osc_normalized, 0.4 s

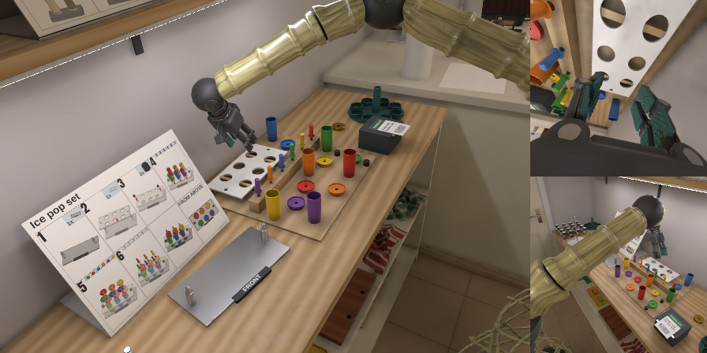R 936 -284 996, -11 -49 -87, 97 -23 0, 57. Base. Camera 492 711 1616, 29 -76 -58, -95 -30 -8

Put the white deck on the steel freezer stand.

[-0.046, -0.081, -0.271, 0.001, -0.002, -0.014, -0.03, 0.000, 0.000, 0.000]
